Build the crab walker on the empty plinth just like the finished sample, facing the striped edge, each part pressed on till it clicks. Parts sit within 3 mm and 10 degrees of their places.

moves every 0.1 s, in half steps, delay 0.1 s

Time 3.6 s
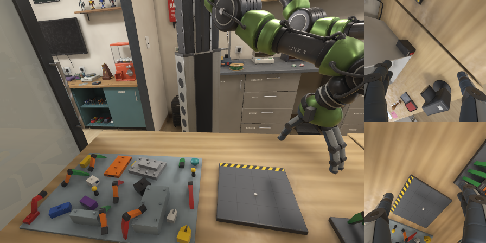C529 R580582343500600500545500410126t500425646i512574647m488574647e540496394 L665573359521588457461548579126t500575645i512426647m488426647e621510447

L515488578519514476500
L522480596521520461500
L520470606520522448500
L513462608518520438500
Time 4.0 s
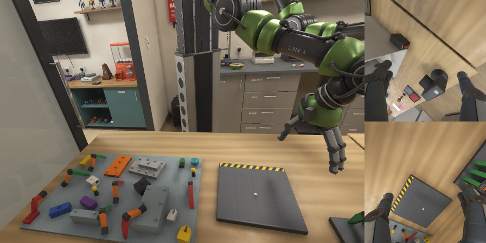C529 R580582343500600500545500410126t500425646i512574647m488574647e540496393 L668571371530588463474545586126t500575645i512426647m488426647e618515453

L496454611516516433500
L478450617514512432500
L459452626512508436500
L445460635509506443500
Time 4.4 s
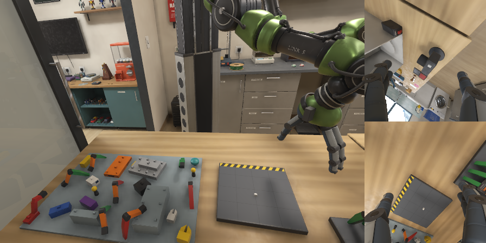C529 R580582343500600500544500410126t500425646i512574647m488574647e540496393 L668564388555576466497542591126t500575645i512426647m488426647e608527468

L432482645505502457500
L425508651501500472500
L425540651499496493500
L425566646499494513500
